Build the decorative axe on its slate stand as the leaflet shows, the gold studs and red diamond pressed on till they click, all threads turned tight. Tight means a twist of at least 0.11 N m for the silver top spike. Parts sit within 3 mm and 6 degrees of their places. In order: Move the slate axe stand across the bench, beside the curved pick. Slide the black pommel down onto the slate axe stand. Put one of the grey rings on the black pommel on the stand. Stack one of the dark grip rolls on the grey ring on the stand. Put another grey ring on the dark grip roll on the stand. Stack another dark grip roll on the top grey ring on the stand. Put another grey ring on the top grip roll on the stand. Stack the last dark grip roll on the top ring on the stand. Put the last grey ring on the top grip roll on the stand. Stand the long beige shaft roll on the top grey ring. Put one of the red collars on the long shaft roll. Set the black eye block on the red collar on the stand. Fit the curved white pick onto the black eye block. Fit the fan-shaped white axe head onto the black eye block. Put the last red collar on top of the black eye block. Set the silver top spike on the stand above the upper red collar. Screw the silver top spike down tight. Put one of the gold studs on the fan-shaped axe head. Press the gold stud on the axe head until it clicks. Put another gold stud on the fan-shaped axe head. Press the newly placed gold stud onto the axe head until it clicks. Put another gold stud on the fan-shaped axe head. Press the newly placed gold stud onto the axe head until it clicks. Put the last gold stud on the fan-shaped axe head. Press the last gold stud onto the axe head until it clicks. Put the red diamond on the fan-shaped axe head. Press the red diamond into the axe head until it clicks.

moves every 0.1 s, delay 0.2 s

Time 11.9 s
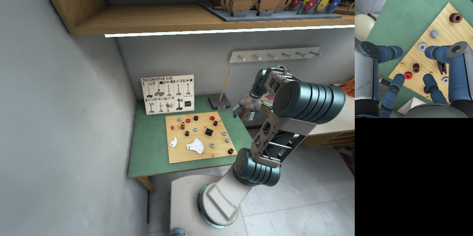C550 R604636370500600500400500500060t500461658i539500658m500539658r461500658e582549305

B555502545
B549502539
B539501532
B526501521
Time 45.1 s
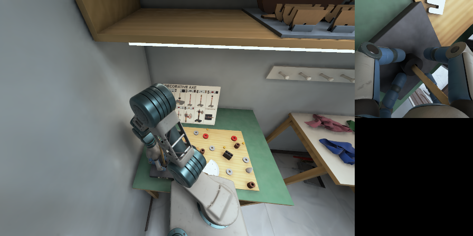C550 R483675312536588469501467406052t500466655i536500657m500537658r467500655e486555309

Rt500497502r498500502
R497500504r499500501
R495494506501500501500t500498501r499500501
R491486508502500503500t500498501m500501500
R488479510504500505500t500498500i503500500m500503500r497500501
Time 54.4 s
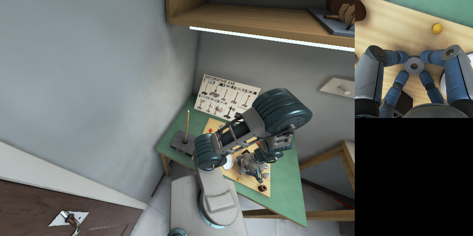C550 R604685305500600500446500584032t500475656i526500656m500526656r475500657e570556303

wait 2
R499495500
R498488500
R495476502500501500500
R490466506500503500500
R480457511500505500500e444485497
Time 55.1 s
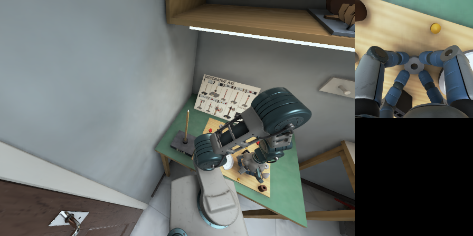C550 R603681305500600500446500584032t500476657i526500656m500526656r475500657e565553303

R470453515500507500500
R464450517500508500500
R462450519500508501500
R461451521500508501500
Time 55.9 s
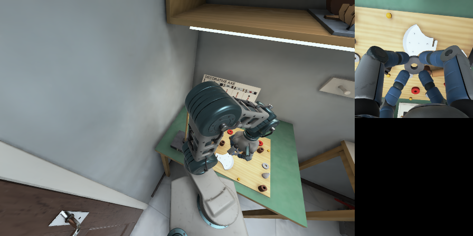C550 R578642319502600500464500593032t500476657i526500656m500526656r475500656e514547292

R461451522500505501500
R461452522500505501500
R461452522500504502500
R460452523500504502500
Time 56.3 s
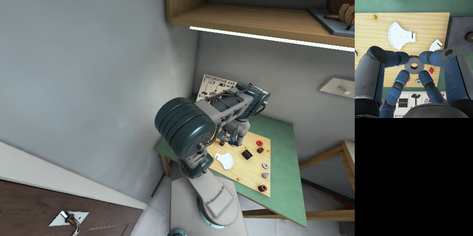C550 R562621328502600500472500596032t500476657i526500656m500526656r475500656e505548281

R460453523500504501500
R458456524500505501500
R456462525500506500500
R450471526500507501500
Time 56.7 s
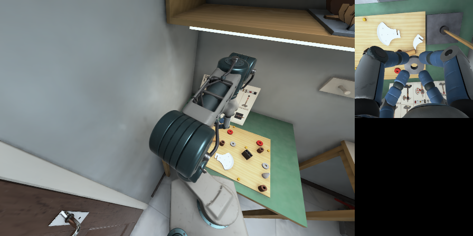C550 R545601337501600500478500598032t500476657i526500656m500526656r475500656e506548277

R447482525500509501500
R453497521500509502500
R463509515501508502500
R477513509501505501500
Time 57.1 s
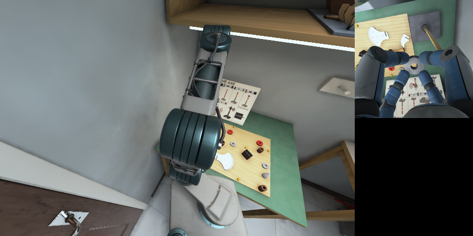C550 R525591347501600499490501599032t500476657i526500656m500526656r475500656e509546280

R489511504
R497507502
hold
hold
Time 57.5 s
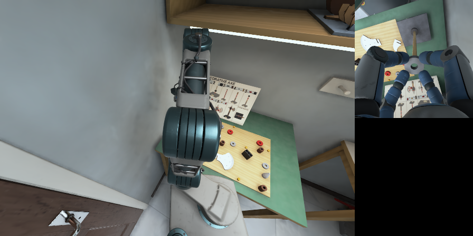C550 R517596350500600500496500600032t500476657i526500656m500526656r475500656e509546280

hold
R501502500
R501505500t500503499i496500499m499496499r503500499
R501508500t500502499i497500499m499497499
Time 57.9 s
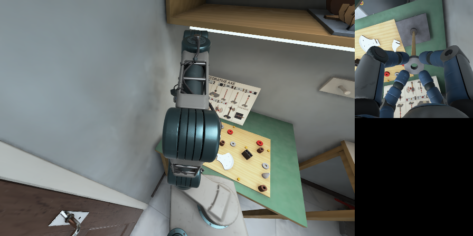C550 R516596350500600500496500600032t500476657i526500656m500526656r475500656e509546280

R500509500i498500499m499497499r502500499
R500512500m499498499
R500515500t500502500
R500521500t500501500i498500500r501500500
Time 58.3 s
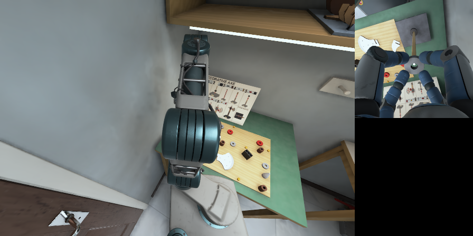C550 R517600350500600500496500600032t500475657i526500657m500526657r475500657e508546279

R500526500m499498500
R499527500503500497500m499498500
R499526499507501494500
R498523498512500490500i499500499m499498499
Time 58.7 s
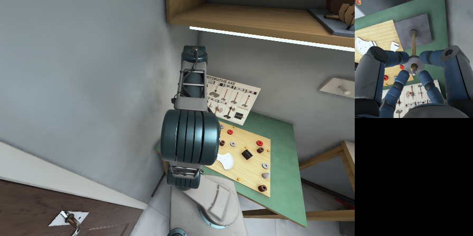C550 R517609350500600500496500600033t500475657i526500657m500527657r474500657e508546278

R498522498515500486500t500502499i498500499r502500499
R498520497517500484500
R498520497517500484500
R499522498514500487500r501500500e495499482
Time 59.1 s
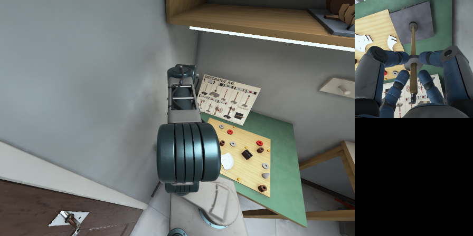C550 R516619350515597517495484599030t500475657i525500656m500525656r475500657e506547267

R499526499510500490500t500501500
R500530500506500494500
R500533500
R500535500
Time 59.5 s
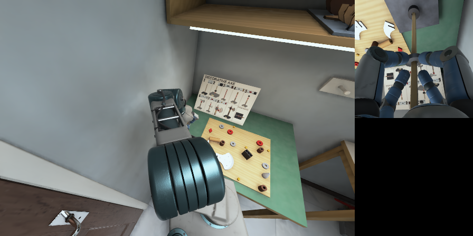C550 R516629350531589533491468594030t500475657i524500656m500524656r476500656e504546264

R500535500e492500517
R499535501e489501519
R499535500e489503520
R500535500e491506521
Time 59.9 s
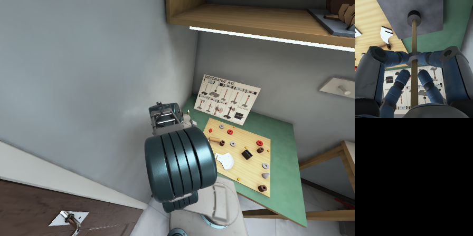C550 R516644350532588534490467594031t500475657i524500656m500524656r477500656e501546271

R500535500e492509522
R500535501
R500533500
R501528500e496510520
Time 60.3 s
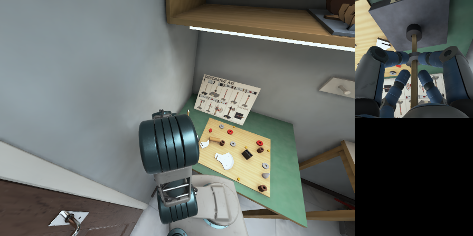C550 R516659350532588534490467594031t500475657i524500656m500524656r477500656e498550281

R500522500e496510515
R500515500e498507509
R500510501i501500500e499503506
Rt500498500i505500502m500503501r497500501e500501503
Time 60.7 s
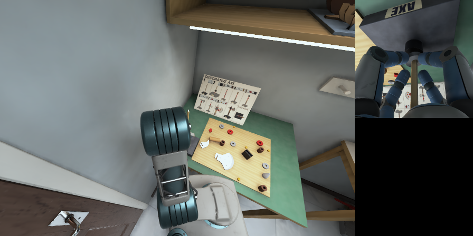C550 R516670350532588534490467594030t500475657i523500656m500524656r477500656e496553288

Rt500493500i512500503m500508501r491500501
Rt500489500i515500503m500511501r488500501
Ri517500504
Ri511500502r494500500
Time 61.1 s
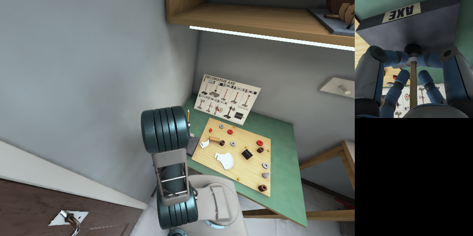C550 R516670350531588535490467594039t500471657i523500654m500529657r472500657e496553288

Ri504500501
R500500499m500501500
hold
hold
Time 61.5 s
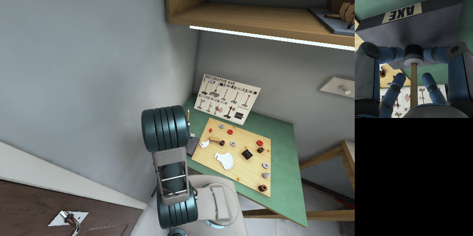C550 R516671350532588534490467594053t500464657i537500657m500536657r464500657e496553289

hold
R498493497
R494485494
R488480488
R485479482t500504500i496500500m500496500r504500500
R486482477497498498500t500502500i495500499m500496499r505500499
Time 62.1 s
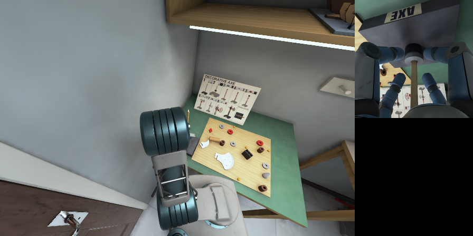C550 R514667348532588534490467594053t500464657i537500657m500536657r464500657e496551282

R490489473493494497500t500503500i496500500m500497500r503500500
R503498473487488494500t500502499i496500499m500497499r504500499
R519504473482484493500t500499500i501500500m500501500r499500500e505500493
R535508473479484495500t500502499i496500499m500496499r504500499e509501498
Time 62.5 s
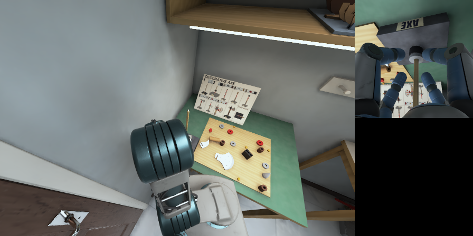C550 R509661338532589531483473595047t500467657i533500657m500533657r468500657e496548272

R545509471478485498500t500505499i492500498m500492498r508500498e515502503
R552508473480489501500e518501506
R556506475483493503500t500497501i502500501m500503501r497500501e521501507
R557504477487497505500t500497502i506500502m500506502e522501509
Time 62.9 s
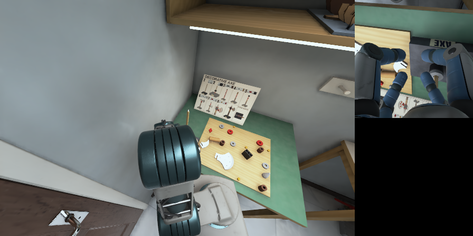C550 R525665325532594511461503592039t500470656i528500656m500528656r473500656e502549272

R557503478491499507500e521500512
R557502480494502507500e521500514
R557501480495504507500e523501517
R557499478497506506500e525500521
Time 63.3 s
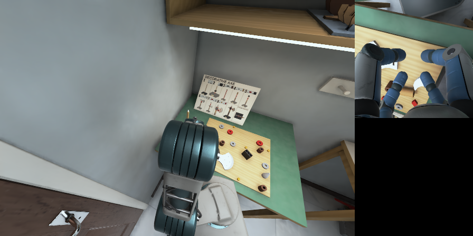C550 R548666315524597496456514589045t500468658i531500657m500531657r469500657e511550277

R557499478499508506500e527499526
R557500478501510505500e532500530
R556500478502512505500e538501530
R556500476502514505500e545501527
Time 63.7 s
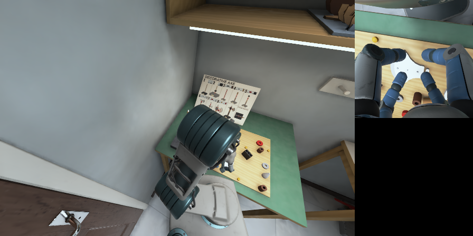C550 R572666306513599491464513592045t500468658i532500657m500532657r468500657e523550287

R556501474503515504500e552502523
R554504471503518503500e556503515
R553505469504520502500e556507504
R550506468504521502500
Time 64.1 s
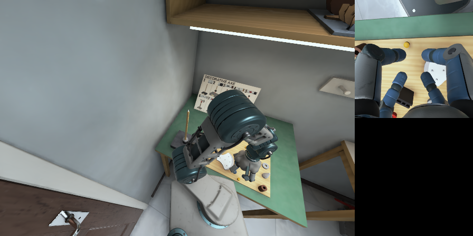C550 R594667296505600493482507598045t500468658i532500657m500532657r468500657e544551296

R546507468504522501500
R536507474503519501500
R525505481502514500500
R512503491501507499500
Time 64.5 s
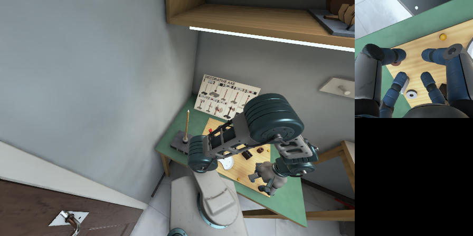C550 R614670283500600498513502599045t500468658i532500657m500532657r468500657e565555293

R504501497501503499500
hold
hold
hold
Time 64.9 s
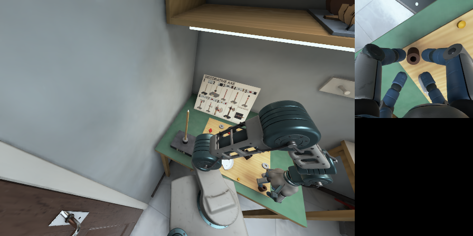C550 R619671279500600500522500598045t500468658i532500657m500532657r468500657e568557292

R500508500
R500517500
R500523501499499500500
R500524501
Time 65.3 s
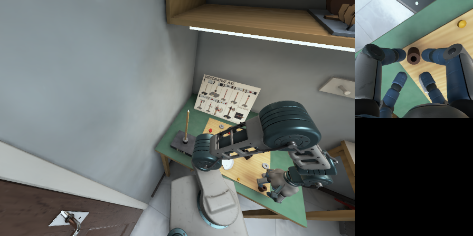C550 R619673279500600500522500598045t500468658i532500657m500532657r468500657e570558291

R500519500
R500511500
R500504500
hold
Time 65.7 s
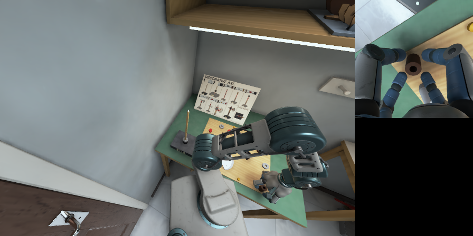C550 R619682279500600499521501598045t500468658i532500657m500532657r468500657e574561291

R500500500
Rt500513499i488500500m500489500r511500500
hold
Rt500508500i489500500m500489500r511500500
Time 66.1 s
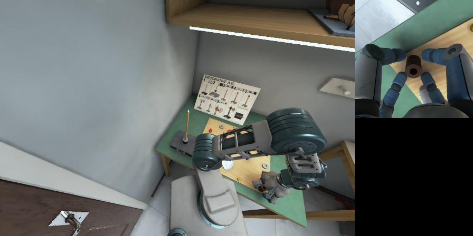C550 R619682279500600499521501598042t500470658i530500658m500531657r470500657e575561291

Rt500504500m500495500r505500500
Rt500501499i498500499m500498499r501500499
Rt500505498i493500497m500493497r506500497
Rt500506497i490500495m500490495r509500496
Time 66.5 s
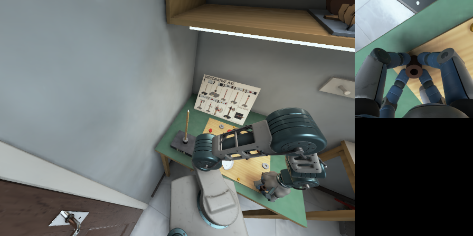C550 R619682279500600499521501598026t500479658i522500658m500523658r477500658e575561291

hold
hold
Ri492500496
hold
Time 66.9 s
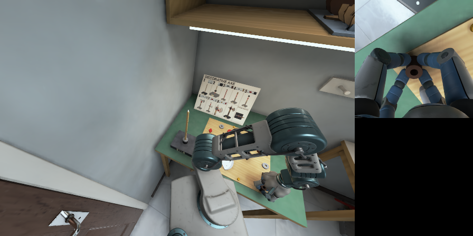C550 R619682279500600499521501598024t500480657i521500657m500522657r478500657e575561291

hold
R500495500
R499488501
R496478504500499500500
R490469509500498500500
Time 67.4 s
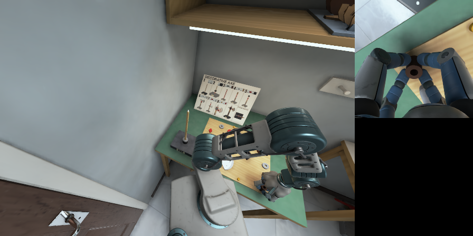C550 R619680279500600499521501598024t500480657i521500657m500522657r478500657e573560291

R481462518500495500500
R473459525500492500500
R469457530500490500500
R467457531500489501500
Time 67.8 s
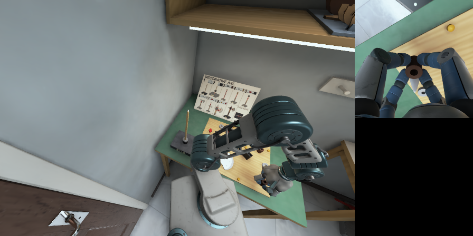C550 R612665286501600499514501599024t500480657i521500657m500522657r478500657e558552295

R466456532501487501500
R466455532501486501500
R465455532500485501500
R466455531500485502500
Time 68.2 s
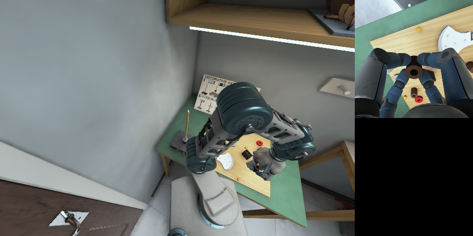C550 R598646299502600500497500600024t500480657i521500657m500522657r478500657e534547298

R466455531500484502500
R465455530500483501500
R464456530500483501500
R463457529500482501500
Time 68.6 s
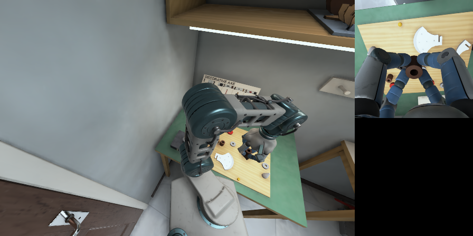C550 R583627312501600499474501597024t500480657i521500657m500522657r478500657e515546293

R462458529500481502500
R460458529501480502500
R458460529501480501500
R457463528500479501500
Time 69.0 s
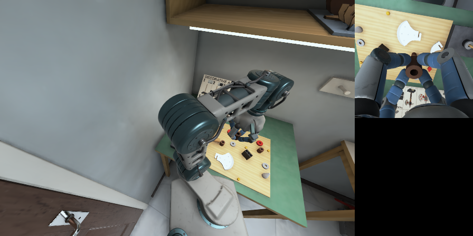C550 R567609324501600500450501586024t500480657i521500657m500522657r478500657e507547285

R455467527499477501500
R453472527500476500500
R449476528501474501500
R447481527500473501500
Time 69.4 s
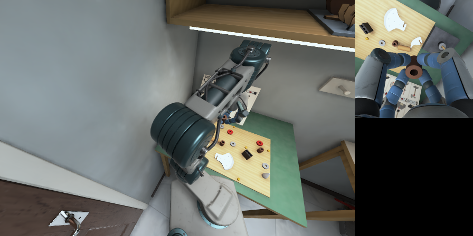C550 R548595335501600499425501566024t500480657i521500657m500522657r478500657e506547280

R446488527500472502500
R447495525500472502500
R455502520501475501500
R467508515501481501500
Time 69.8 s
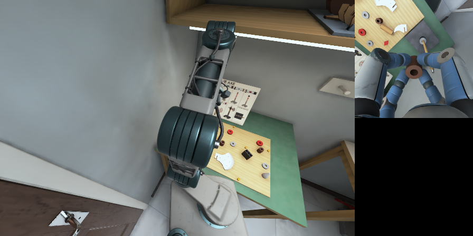C550 R526589346501600499405501532024t500480657i521500657m500522657r478500657e508546280

R481511509501489501500
R491510505500495501500
R497506502
hold
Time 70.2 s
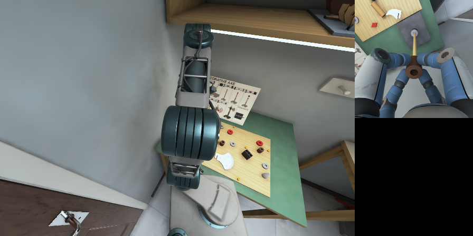C550 R517593350501600500401501514024t500480657i521500657m500522657r478500657e508546281

R500500500i493499497r508499496
hold
hold
R500502500t500504498i494499498m500493497r506499497
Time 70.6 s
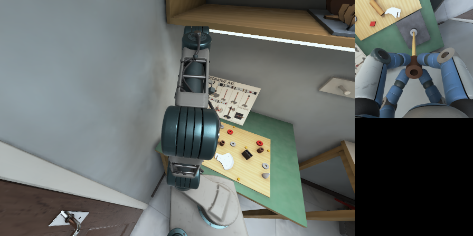C550 R517594350500600500401500513024t500480657i521500657m500522657r478500657e508546281

R501505499501500501500t500503499i496499499m500494498r505499498
R501507499t500502499i496499499m500495498r504499498
R500509500i497499498m500496498r503499498
R500512500t500502499i497499498r503499499e495500499
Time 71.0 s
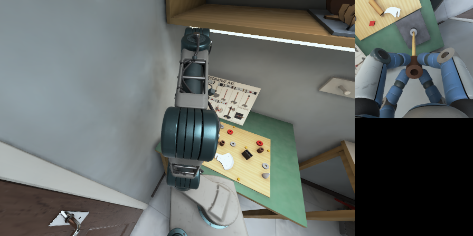C550 R517595350499600501401499513025t500480657i522500658m500523658r478500657e508546280

R500514500500500499500i497499498m500496498r503499499
R500518499i497499499m500497498r503499499
R501525500i498499499r503499499
R500529501501500499500t500501500m500497499r503499499
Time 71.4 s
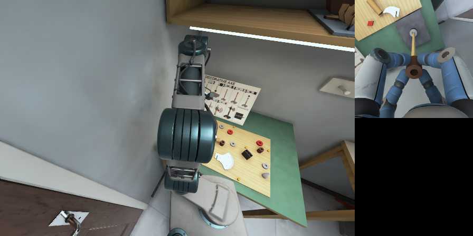C550 R517601350500600500401500513025t500479657i522500657m500523657r478500657e507546279

R498529500502500498500i498499499r502499499
R498526499506500494500r502499499
R498524498509500488500t500502499r502499499
R497521497512500484500r502499499
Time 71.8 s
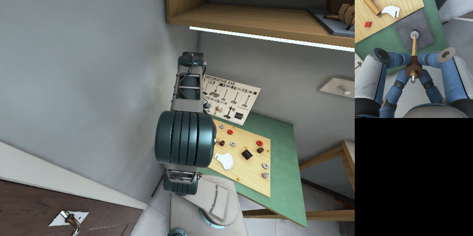C550 R517613350504600504401503514026t500479657i522500657m500523657r477500657e505546276

R497519497514500482500r502499499
R497520497514500482500i498499500m500498499r503499499
R497521497512500483500i498499500r503499499
R498525498508500488500i498499500r503499499
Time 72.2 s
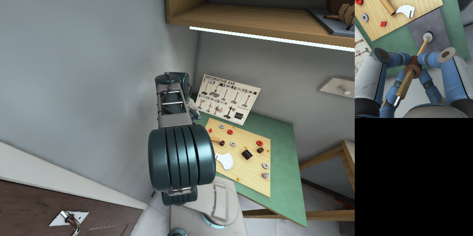C550 R516622350526594521404523516026t500478658i522500657m500523657r477500657e503546268

R499530499505500493500r503499499
R499533499i498499499r503499499
R499534499i498499499r503499499
R500535499i498499499r504499499
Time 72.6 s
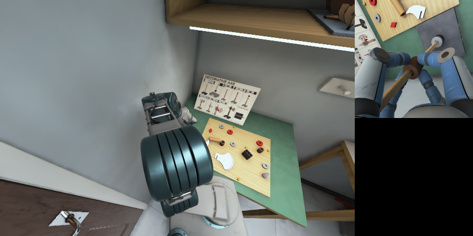C550 R516634350537588528407533518027t500478658i522500658m500523657r476500657e501546269

R500535500r504499499
R499535500r504499499
R499535500i498499499m500498500r504499498
R500535499
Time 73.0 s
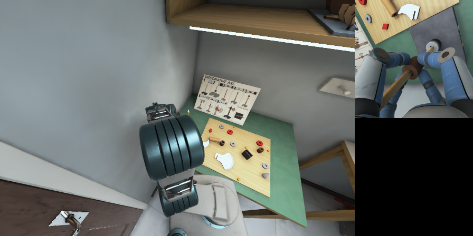C550 R516649350537588528408533518027t500478658i522500658m500523657r476500658e499547277

R499533500e491508520
R499528500e492509518
R500522499e494508515
R499515500e496505510
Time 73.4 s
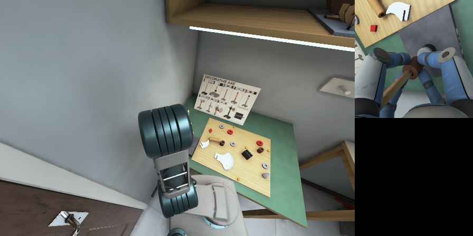C550 R516662350537588528408533519027t500478657i522500657m500524658r476500658e496550286

R499509500t500502499r503499499e497505505
Rt500501500i499500500m500499500r501500500
Rt500499500i501500500m500501500r499500500
R500500500t500497500i504500500m500504500r497500500
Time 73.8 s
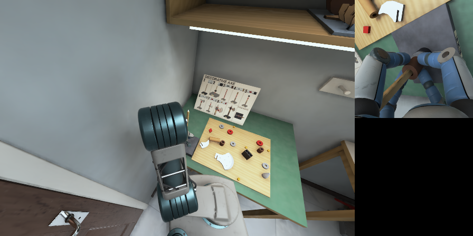C550 R516667350537588529407533519027t500478658i522500657m500524658r476500658e495552289

Rt500495500i506500500m500506500r495500500
Rt500490500i509500500m500509500r491500500
Rt500492500m500506500r494500500
Rt500495500
